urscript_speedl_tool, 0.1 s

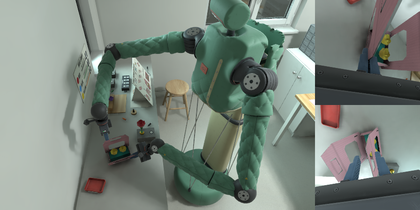R -315 986 771, -1 100 0, -36 0 93, 36. L -172 1144 729, -78 62 6, -32 -48 82, 2. Base. Camera 1244, -1 69 72, 100 1 0

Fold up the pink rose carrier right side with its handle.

speedl(in_tool([0.002, 0.003, 0.002, 0.00, 0.00, 0.00]), a=5) # right
rq_move(173) # right
speedl(in_tool([0.000, 0.055, 0.003, 0.31, -0.01, 0.30]), a=5) # left
rq_move(255) # left
set_base([0.000, 0.000, 0.00])
